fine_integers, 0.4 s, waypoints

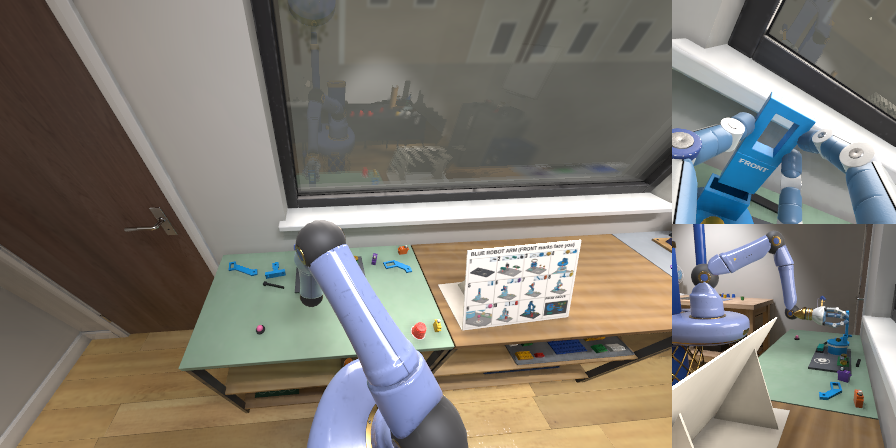R 655 184 984, 100 -3 -4, -3 -100 3, 32, tips 0 -35 148, 10 15 149, -12 15 151. Base. Camera 24 145 1623, 75 -6 -66, -8 -100 0
65456,18408,98413,22403,46,21428,3232,0,-3476,14814,1045,1542,14874,-1182,1499,15061,0,0,0

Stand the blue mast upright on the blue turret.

65414,18782,98172,22791,-282,20684,1685,0,-874,13843,237,-112,14253,-567,196,14616,4,3,0
